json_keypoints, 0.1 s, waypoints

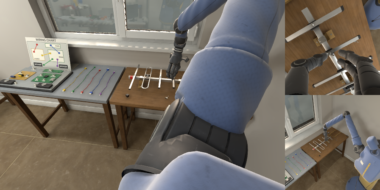R 279 -951 121, 2 8 -100, 24 97 8, 31, tips 0 -27 176, 15 27 178, -15 26 178. Base. Head -63 40. Camera 91 -86 653, 35 -68 -65, -89 -45 0
{"arm": {"points": [275.7, -960.2, 240.4, 272.6, -975.3, 118.7, 284.6, -926.1, 122.9], "thumb": [0.0, -26.8, 176.0], "index": [15.2, 26.6, 178.1], "middle": [-15.2, 26.5, 178.1]}, "base": [0.0, 0.0, 0.000], "head": [-1.099, 0.694]}

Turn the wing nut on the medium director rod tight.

{"arm": {"points": [259.5, -950.8, 240.5, 255.3, -967.3, 118.7, 269.9, -915.3, 123.2], "thumb": [0.0, -30.9, 177.5], "index": [15.2, 26.0, 177.8], "middle": [-15.2, 26.6, 178.3]}, "head": [-1.095, 0.695]}
